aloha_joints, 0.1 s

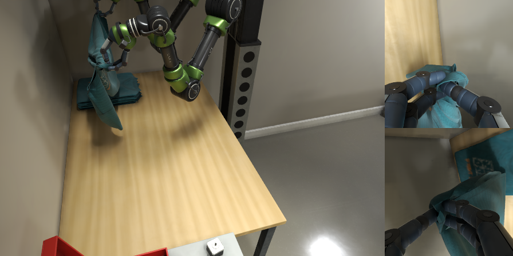R joints -16 34 134 -20 -93 -169, 605 -128 1275, 58 3 -81, -80 15 -57, 2, tips 0 -20 143, 12 -1 144, -12 -2 144. L joints 37 36 128 39 -92 164, 577 446 1275, 59 2 -81, 81 -14 58, 0, tips 0 -4 142, 12 -13 143, -12 -6 146. Torso joints 639. Base. Camera 498 1365 1716, -19 -75 -64, -97 23 1
[0.643, 0.624, 2.236, 0.689, -1.605, 2.855, 0.00, 0.000, -0.004, 0.142, 0.012, -0.013, 0.143, -0.012, -0.006, 0.146, -0.280, 0.585, 2.347, -0.346, -1.626, -2.953, 0.02, 0.000, -0.020, 0.143, 0.012, -0.001, 0.144, -0.012, -0.002, 0.144, 0.639, 0.000, 0.000, 0.000]

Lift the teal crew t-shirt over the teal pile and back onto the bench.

[0.643, 0.624, 2.237, 0.688, -1.604, 2.855, 0.00, 0.000, -0.028, 0.124, 0.012, 0.001, 0.137, -0.012, 0.021, 0.131, -0.280, 0.585, 2.348, -0.348, -1.624, -2.952, 0.00, 0.000, 0.008, 0.128, 0.012, -0.022, 0.131, -0.012, -0.023, 0.131, 0.639, 0.000, 0.000, 0.000]
